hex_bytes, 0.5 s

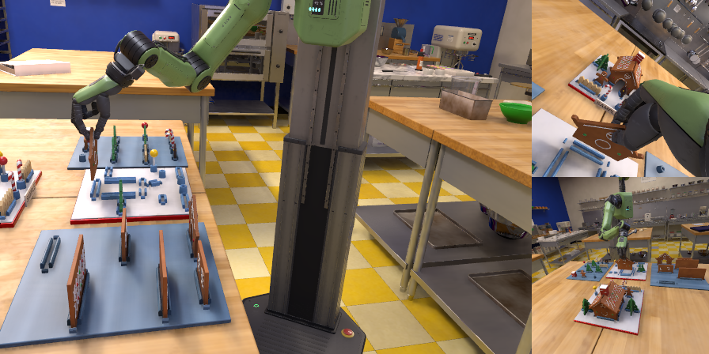R -380 312 996, -4 100 0, -97 -4 -24, 1, tips 14 38 124, 24 54 125, 5 54 125, -10 43 56. Base. Camera 471, 3 36 93, 100 -8 0

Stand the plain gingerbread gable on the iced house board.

7F37F59F181285C7E2FFF800800800800800800800800800800800800800800800
